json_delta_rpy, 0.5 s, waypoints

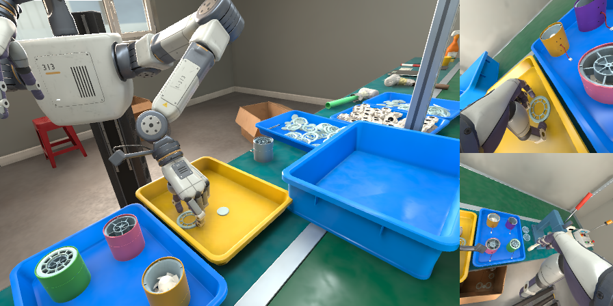R 514 77 310, 0 0 -100, 100 0 0, 96, tips 15 -12 123, 21 106 124, 4 106 125, -13 107 122, -28 104 102. L 535 325 10, 0 0 -100, -81 -59 0, 38, tips 15 -10 116, 15 -82 115, 6 -43 75, -10 -40 66, -21 -39 59. Base. Camera 983 382 398, -88 10 -46, 15 99 -8

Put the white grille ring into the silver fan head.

{"right": {"position": {"x": 0.9, "y": 0.5, "z": -0.2}}, "left": {"position": {"x": 0.6, "y": 1.0, "z": -3.3}, "rotation": {"roll": 0.2, "pitch": -0.2, "yaw": 0.0}, "grip": 0.17, "thumb": {"thumb_x": 0.7, "thumb_y": -7.8, "thumb_z": -4.9}, "index": {"index_x": 0.0, "index_y": 6.2, "index_z": -3.1}, "middle": {"middle_x": 0.0, "middle_y": -0.1, "middle_z": -4.7}, "ring": {"ring_x": 0.0, "ring_y": 0.0, "ring_z": -4.3}, "little": {"little_x": 0.5, "little_y": -0.5, "little_z": -2.5}}, "base": {"forward": 0.1, "left": -0.2, "turn_left": 0.0}}
